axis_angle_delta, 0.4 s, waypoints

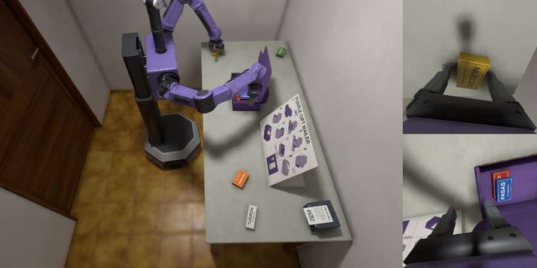R 525 -300 156, 0 0 -100, 17 99 0, 66. L 456 327 23, 17 30 -94, -86 51 0, 85. Base. Camera 113 -1143 1193, 7 53 -85, 99 -16 -1

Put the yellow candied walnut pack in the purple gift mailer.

right position: 0.0 0.0 0.0
left position: 0.0 0.0 -0.1; rotation: 0.02 0.00 -1.00 0.5; gripper: 4.7
base: 0.0 0.0 0.0
